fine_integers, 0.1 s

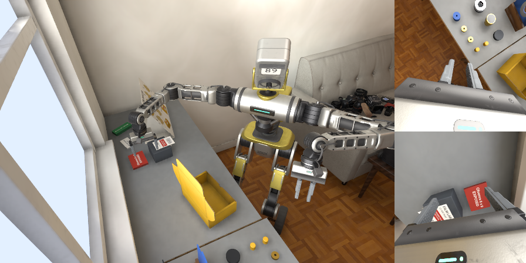R 404 -523 134, 1 2 -100, 77 -64 0, 109. L 435 262 230, 42 4 -91, 10 -99 0, 29. Base. Camera 1077 244 1000, -66 -42 -62, -48 87 -8
40402,-52283,13437,-28372,-13245,-217,10943,43540,26245,23026,-30419,-1597,-6768,2906,0,0,0

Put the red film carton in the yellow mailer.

40188,-58161,11005,-27941,-14328,-59,11000,43547,26243,23013,-30415,-1600,-6758,2906,-3,-3,-1
